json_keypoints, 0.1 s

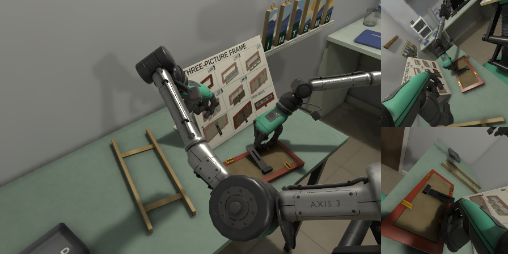R 437 -118 16, 0 1 -100, 42 91 1, 0, tips 19 39 105, 20 54 106, 6 44 66, -9 40 59, -21 40 53. L 522 134 233, 1 0 -100, 18 98 0, 22, tips 16 -21 106, 17 -72 108, 7 -43 74, -10 -40 66, -22 -39 59. Base. Camera 134 622 743, 49 -58 -64, -76 -65 0
{"right": {"points": [437.3, -119.8, 135.5, 433.2, -127.5, 15.4, 441.7, -109.4, 15.6], "thumb": [18.6, 38.9, 104.6], "index": [19.5, 54.0, 105.9], "middle": [6.4, 43.9, 66.1], "ring": [-9.4, 40.2, 59.0], "little": [-20.9, 40.0, 53.4]}, "left": {"points": [520.9, 134.6, 352.8, 525.4, 155.0, 232.8, 517.9, 113.6, 232.9], "thumb": [16.3, -20.8, 106.1], "index": [16.5, -72.3, 108.1], "middle": [6.5, -43.4, 74.1], "ring": [-10.0, -40.4, 65.7], "little": [-21.6, -39.3, 59.2]}, "base": [0.0, 0.0, 0.000]}

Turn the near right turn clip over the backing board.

{"right": {"points": [436.8, -120.3, 133.2, 433.3, -128.4, 13.1, 440.2, -109.5, 13.3], "thumb": [18.5, 45.9, 101.1], "index": [20.5, 46.4, 102.4], "middle": [6.4, 43.9, 64.0], "ring": [-9.9, 40.8, 57.7], "little": [-20.7, 40.2, 52.0]}, "left": {"points": [521.1, 134.5, 352.8, 525.6, 155.1, 232.7, 517.9, 113.4, 232.8], "thumb": [16.2, -20.7, 106.1], "index": [16.3, -72.3, 108.1], "middle": [6.6, -44.1, 73.5], "ring": [-10.1, -40.5, 65.7], "little": [-21.1, -39.3, 58.8]}}
